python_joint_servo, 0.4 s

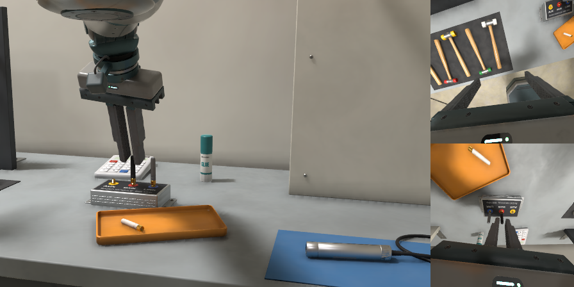R joints 86 3 -93 37 -100 60 37, 908 -36 86, 42 11 -90, -3 99 10, 17. L joints 101 39 -90 85 98 -98 47, 674 261 244, 0 0 -100, 0 -100 0, 128. Torso joints 633. Camera 131 -462 280, 93 32 -19, 33 -94 2
right.servo_j([1.497, 0.050, -1.630, 0.653, -1.745, 1.047, 0.649])
right.gripper.move(0.017)
left.servo_j([1.762, 0.675, -1.563, 1.489, 1.708, -1.707, 0.823])
left.gripper.move(0.128)
torso.move(0.633)

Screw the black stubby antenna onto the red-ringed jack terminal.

right.servo_j([1.507, 0.042, -1.663, 0.641, -1.715, 1.040, -0.440])
